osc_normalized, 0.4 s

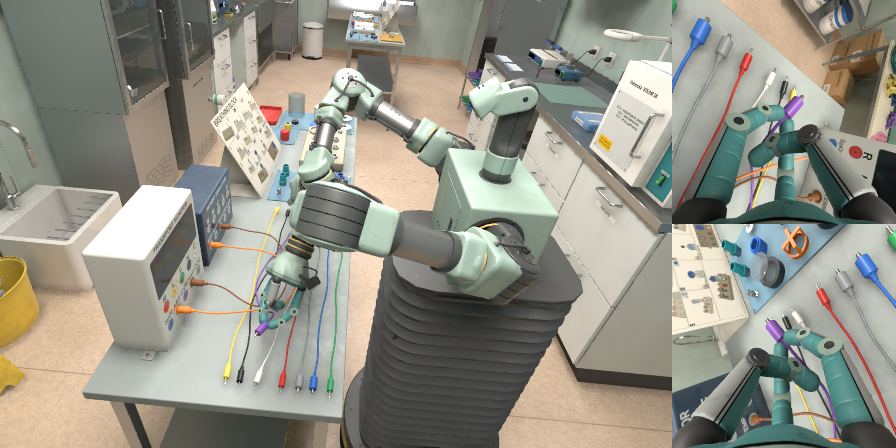R 481 -254 951, 25 -65 -72, -26 67 -69, 15, tips 0 28 102, 9 3 146, -9 1 145. L 483 233 950, 32 61 -72, 33 64 69, 15, tips 0 -29 103, 10 -3 146, -8 -1 144. Base. Camera 357 798 1614, 0 -82 -58, -100 -6 7

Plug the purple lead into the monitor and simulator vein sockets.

[0.162, 0.017, 0.009, 0.000, -0.002, 0.606, 1.00, 0.000, 0.000, 0.000, 0.000, 0.000, 0.000, 0.000, 0.000, 0.000, 0.161, -0.160, 0.008, 0.001, 0.000, -0.563, 1.00, 0.000, 0.000, 0.000, 0.000, 0.000, 0.000, 0.000, 0.000, 0.000, 0.000, 0.000, 0.000]
